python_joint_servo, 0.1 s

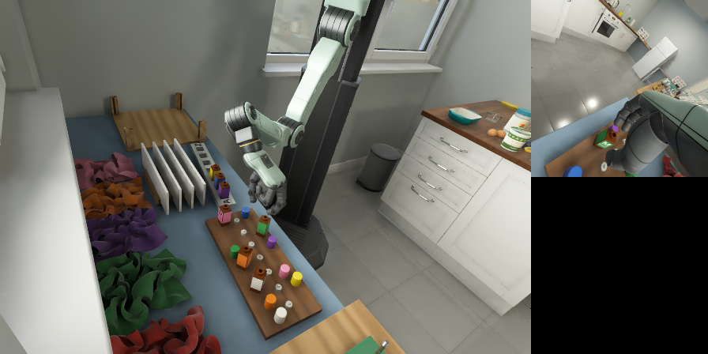R joints 15 23 99 42 -110 -75, 606 -5 128, 14 0 -99, 22 98 3, 47, tips 19 23 149, 31 89 150, 8 89 150, -13 49 80. Torso joints 630. Base. Camera 1262 152 709, -79 -20 -58, -36 92 17
arm.servo_j([0.257, 0.403, 1.731, 0.729, -1.922, -1.317])
arm.gripper.move(0.047)
arm.move_thumb(0.019, 0.023, 0.149)
arm.move_index(0.031, 0.089, 0.150)
arm.move_middle(0.008, 0.089, 0.150)
arm.move_ring(-0.013, 0.049, 0.080)
torso.move(0.630)
base.move(0.000, 0.000, 0.000)

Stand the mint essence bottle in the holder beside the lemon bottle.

arm.servo_j([0.225, 0.448, 1.632, 0.754, -1.940, -1.439])
arm.move_thumb(0.019, 0.023, 0.148)
arm.move_index(0.031, 0.089, 0.149)
arm.move_middle(0.008, 0.089, 0.149)
